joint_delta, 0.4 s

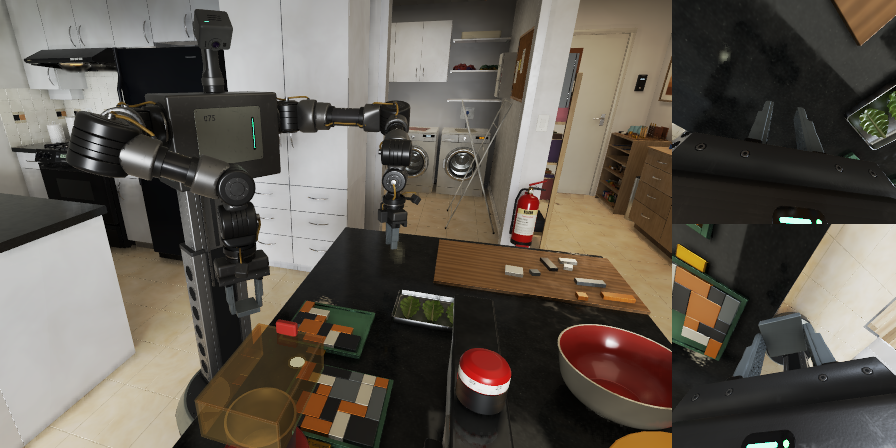R joints 95 26 -114 98 -67 1 -4, 522 -206 1012, 0 0 -100, -25 -97 0, 51. L joints 92 39 -109 96 -72 -1 28, 530 310 1012, 0 0 -100, 88 -48 0, 30. Torso joints 887. Base. Camera 1202 -549 1496, -69 63 -36, 68 73 0

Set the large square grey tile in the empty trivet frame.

R500502500500501500499496 L499498500497500503497500 B484498620
